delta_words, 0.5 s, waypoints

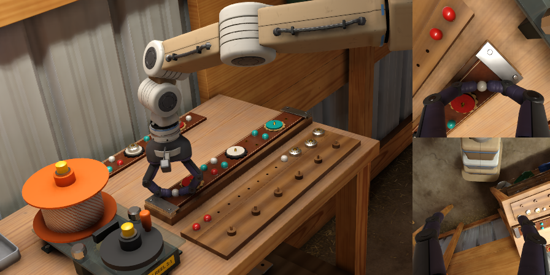R 466 413 1165, 0 100 0, -93 0 -38, 126, tips 0 -74 146, 0 74 147. L -142 691 982, 0 100 -1, -100 0 -4, 14, tips 0 17 129, 0 -14 130. Base. Camera 717, -6 49 87, 99 11 0

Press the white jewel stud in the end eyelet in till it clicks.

R right 0 L right 1 up 13 away 1 close 6t500496500i500502500 B500500500
